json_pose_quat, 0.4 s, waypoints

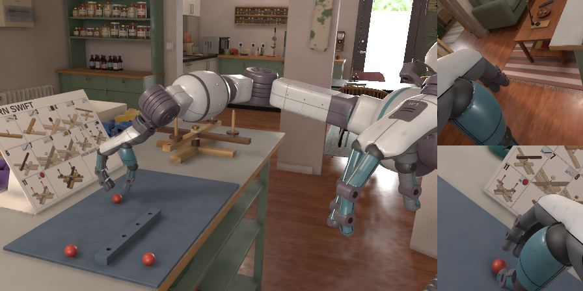R 816 -526 916, 0 0 -100, 78 -63 1, 30, tips 22 33 153, 34 83 155, 9 83 155. L 585 137 1089, 0 0 -100, -100 0 0, 119, tips 21 14 152, 30 -130 154, 6 -130 154. Base. Camera 1024 495 1331, -43 -86 -28, -90 44 3
{"right": {"position": [0.816, -0.526, 0.916], "rotation": [0.002, 0.902, 0.432, 0.002], "gripper": 0.030, "thumb": [0.022, 0.033, 0.153], "index": [0.034, 0.083, 0.155], "middle": [0.009, 0.083, 0.155]}, "left": {"position": [0.585, 0.137, 1.089], "rotation": [0.000, 0.707, -0.707, 0.000], "gripper": 0.119, "thumb": [0.021, 0.014, 0.152], "index": [0.030, -0.130, 0.154], "middle": [0.006, -0.130, 0.154]}, "base": [0.000, 0.000, 0.000]}

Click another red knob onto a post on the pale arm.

{"right": {"position": [0.817, -0.525, 0.895], "rotation": [0.004, 0.900, 0.436, -0.003], "gripper": 0.027, "thumb": [0.022, 0.034, 0.154], "index": [0.034, 0.080, 0.155], "middle": [0.009, 0.080, 0.155]}, "left": {"position": [0.585, 0.138, 1.089]}}
